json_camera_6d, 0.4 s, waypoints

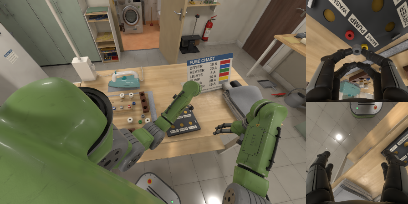R 399 188 617, 0 61 80, -80 -48 37, 126, tips 18 -74 147, 18 74 147, -18 74 147, -18 -74 147. L 135 45 829, -26 44 86, -56 66 -51, 18, tips 18 16 146, 18 -18 146, -18 -6 142, -18 6 142. Base. Head 37 53. Camera 764, 0 -60 -80
{"right": {"position": [0.399, 0.188, 0.617], "rotation": [-0.604, 0.635, -0.482, -0.797, -0.480, 0.366], "gripper": 0.126, "thumb": [0.018, -0.074, 0.147], "index": [0.018, 0.074, 0.147], "middle": [-0.018, 0.074, 0.147], "ring": [-0.018, -0.074, 0.147]}, "left": {"position": [0.135, 0.045, 0.829], "rotation": [0.789, 0.609, -0.080, -0.558, 0.657, -0.507], "gripper": 0.018, "thumb": [0.018, 0.016, 0.146], "index": [0.018, -0.018, 0.146], "middle": [-0.018, -0.006, 0.142], "ring": [-0.018, 0.006, 0.142]}, "base": [0.000, 0.000, 0.000], "head": [0.648, 0.920]}

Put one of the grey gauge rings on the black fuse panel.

{"right": {"position": [0.399, 0.189, 0.617], "rotation": [-0.604, 0.634, -0.483, -0.797, -0.481, 0.365], "gripper": 0.126, "thumb": [0.018, -0.074, 0.147], "index": [0.018, 0.074, 0.147], "middle": [-0.018, 0.074, 0.147], "ring": [-0.018, -0.074, 0.147]}, "left": {"position": [0.220, 0.045, 0.860], "rotation": [0.806, 0.588, -0.073, -0.537, 0.673, -0.508], "gripper": 0.003, "thumb": [0.018, 0.006, 0.141], "index": [0.018, -0.003, 0.141], "middle": [-0.018, -0.001, 0.140], "ring": [-0.018, 0.001, 0.140]}, "base": [0.000, 0.000, 0.000], "head": [0.647, 0.920]}
